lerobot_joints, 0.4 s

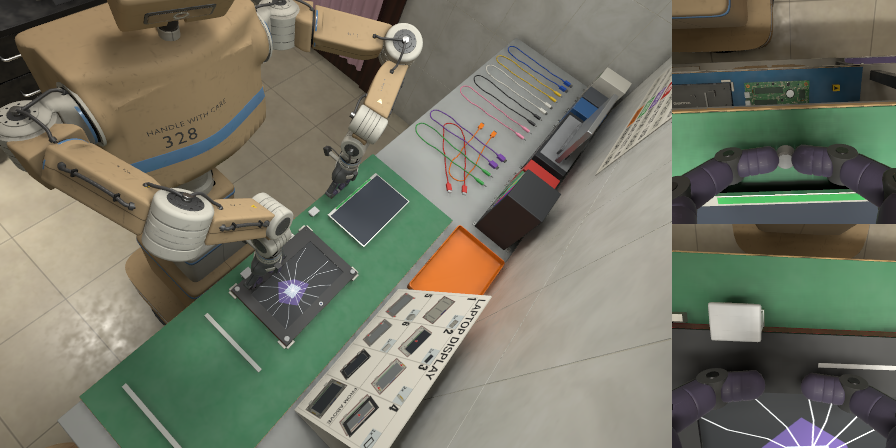R joints 97 -8 -125 83 -54 10 92, 366 -50 16, 1 0 -100, -1 100 0, 21, tips 0 -20 127, 0 18 127. L joints 98 42 -125 117 -61 -9 72, 315 295 20, 0 0 -100, -1 100 0, 7, tips 0 13 129, 0 -11 130. Torso joints 551. Base. Camera 608 -354 1012, -19 48 -85, 73 65 21
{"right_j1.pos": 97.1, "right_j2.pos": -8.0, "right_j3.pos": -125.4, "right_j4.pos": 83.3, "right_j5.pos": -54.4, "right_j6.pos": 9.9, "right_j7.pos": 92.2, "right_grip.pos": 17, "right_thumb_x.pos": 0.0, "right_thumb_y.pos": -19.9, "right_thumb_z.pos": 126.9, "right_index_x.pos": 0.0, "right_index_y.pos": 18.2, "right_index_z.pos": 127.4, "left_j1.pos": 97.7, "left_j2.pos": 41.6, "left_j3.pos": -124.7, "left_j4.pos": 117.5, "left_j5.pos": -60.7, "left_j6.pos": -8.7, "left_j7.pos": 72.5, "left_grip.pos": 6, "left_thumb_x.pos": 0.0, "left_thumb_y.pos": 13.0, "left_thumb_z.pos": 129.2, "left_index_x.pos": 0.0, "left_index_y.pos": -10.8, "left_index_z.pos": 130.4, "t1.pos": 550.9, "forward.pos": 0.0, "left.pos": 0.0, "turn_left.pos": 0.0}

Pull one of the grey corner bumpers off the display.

{"right_j1.pos": 96.6, "right_j2.pos": -8.1, "right_j3.pos": -125.6, "right_j4.pos": 83.0, "right_j5.pos": -54.1, "right_j6.pos": 9.7, "right_j7.pos": 92.0, "right_grip.pos": 22, "right_thumb_x.pos": 0.0, "right_thumb_y.pos": -22.4, "right_thumb_z.pos": 129.5, "right_index_x.pos": 0.0, "right_index_y.pos": 21.6, "right_index_z.pos": 130.0, "left_j1.pos": 95.7, "left_j2.pos": 41.1, "left_j3.pos": -125.0, "left_j4.pos": 115.8, "left_j5.pos": -59.5, "left_j6.pos": -9.8, "left_j7.pos": 71.2, "left_grip.pos": 0, "left_thumb_x.pos": 0.0, "left_thumb_y.pos": -1.3, "left_thumb_z.pos": 119.1, "left_index_x.pos": 0.0, "left_index_y.pos": 13.2, "left_index_z.pos": 112.1, "t1.pos": 550.7, "forward.pos": 0.1, "left.pos": 0.0, "turn_left.pos": 0.0}
